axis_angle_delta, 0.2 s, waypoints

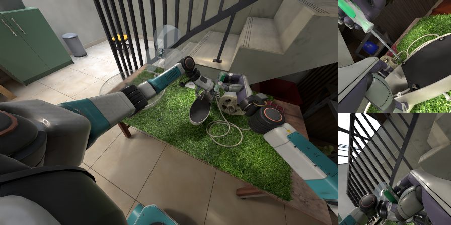R 631 87 269, 7 99 -11, 96 -3 28, 10, tips 15 32 122, 22 60 122, 4 56 121, -12 56 119, -27 56 107. L 697 130 94, 20 -15 -97, -13 97 -18, 71, tips 15 -6 122, 21 -96 121, 4 -89 123, -13 -87 119, -28 -88 105. Camera 175 42 544, 53 35 -77, 55 -84 0

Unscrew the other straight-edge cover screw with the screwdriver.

right position: -0.1 -0.1 0.0; rotation: 0.15 0.00 -0.99 11.7; gripper: 0.0; thumb: -0.1 2.8 -1.3; index: -0.1 -1.3 -0.4; middle: 0.1 -1.1 -0.6; ring: 0.1 -0.5 -0.2; little: 0.0 0.0 0.0
left position: 0.0 0.0 -0.1; rotation: -0.70 -0.21 0.68 0.2; gripper: 5.6; thumb: 0.1 -1.4 0.0; index: 0.0 0.5 0.1; middle: 0.0 0.7 0.0; ring: 0.0 0.1 0.0; little: 0.0 0.0 0.0
